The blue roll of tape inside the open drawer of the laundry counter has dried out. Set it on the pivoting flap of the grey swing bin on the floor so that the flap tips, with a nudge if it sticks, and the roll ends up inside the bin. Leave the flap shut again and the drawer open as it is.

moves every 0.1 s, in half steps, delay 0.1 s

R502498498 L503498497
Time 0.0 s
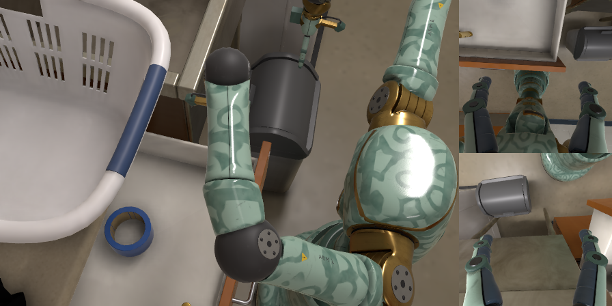C563 R543710422500600500473500404083t500451596i500549597e604678436 L501689359500600500527500596083t500550596i500451597e508659297

hold
R500502498500502502500
R500506500497504505500 L500500498
R497510503492504507500
R493516503490506510500e499536512
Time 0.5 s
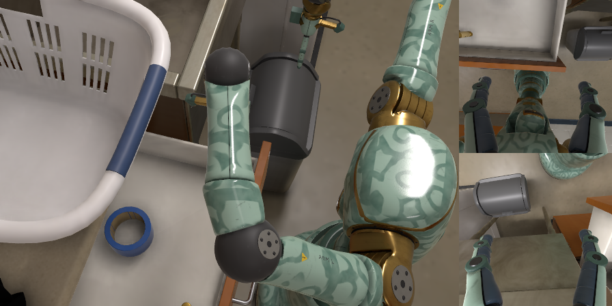C563 R543711422498600498472497404083t500450596i500549597e604679437 L501689359500600500527500596083t500550596i500451597e508659298

R487520501487506512500e497548516
R480524498487506514500e488556518
R473526490485504513500e480558518
R463526482485500513500e469558520
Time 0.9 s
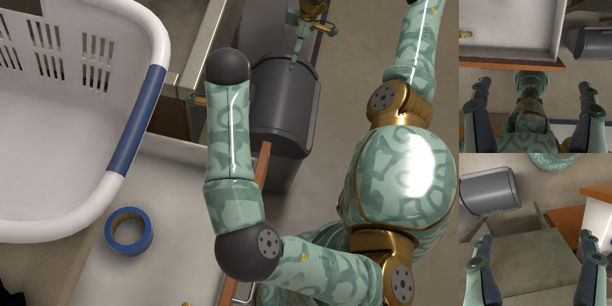C563 R539716422489599489468486406083t500450596i500549597e604688439 L501689359500600500527500596083t500550596i500451597e508659298

R454526476487496514500e455554519
R446522466489494514500e445554517
R442516457493490513500e434542512 Le500500502
R440508448497486512500e422526510
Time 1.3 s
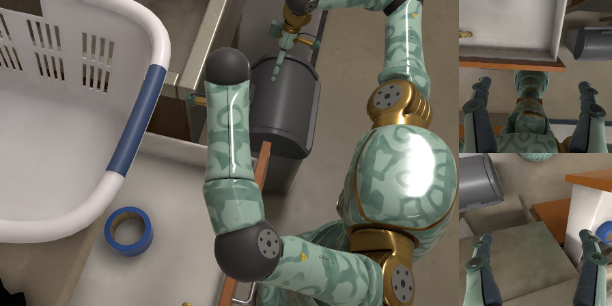C563 R528721416480596478473474407083t500450596i500549597e595699443 L501689359500600500527500596083t500550596i500451597e508659297

R437500441504484511500e417510506 L503498497
R441496442508484510500e418496501
R448492446512484509500e425482496
R454490449517484508500e426470490
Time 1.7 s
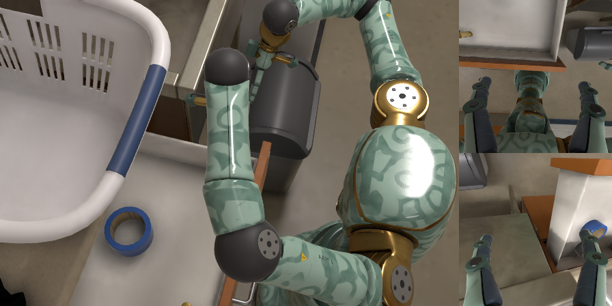C563 R515721405476595479486475404083t500450596i500549597e579702444 L501689359500600500527500596083t500550596i500451597e508659297

R461488455521486507500e433464488
R467488462521490507500e446460484 Le498504502
R474488470521492509500e460460485
R480488477519494506500e468460485
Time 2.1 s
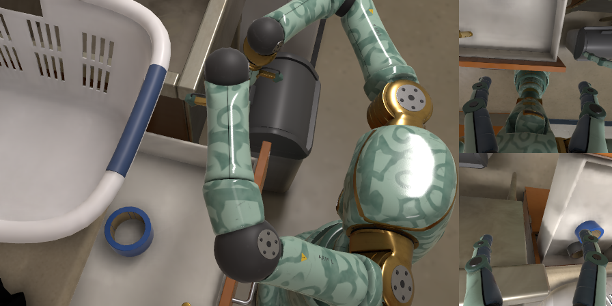C563 R507719397472596491496489401083t500450596i500549597e566694441 L501689359500600500527500596083t500550596i500451597e508658297

R487490483515496505500e473468484
R490492488511498505500e482480490
R495494493e491486494
R499496496502500500500e495494497
